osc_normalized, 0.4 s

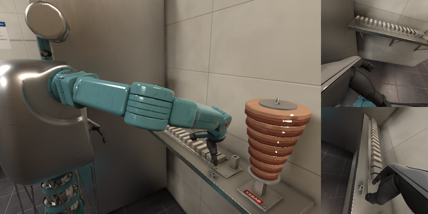R 431 -550 96, 0 -20 -98, 82 56 -12, 18, tips 15 24 125, 15 71 126, 7 43 74. L 227 50 55, -29 -70 -65, -90 -3 44, 96, tips 15 12 123, 21 -106 124, 4 -106 125. Base. Camera -135 -791 509, 70 65 -31, 68 -73 -2

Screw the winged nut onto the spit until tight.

[0.075, 0.021, -0.183, 0.232, -0.043, -0.371, 0.62, 0.000, 0.000, 0.000, 0.000, 0.000, 0.000, 0.000, 0.000, 0.000, 0.000, 0.000, 0.000, 0.000, 0.000, 0.000, -1.00, 0.000, 0.000, 0.000, 0.000, 0.000, 0.000, 0.000, 0.000, 0.000, 0.000, 0.000, 0.000]
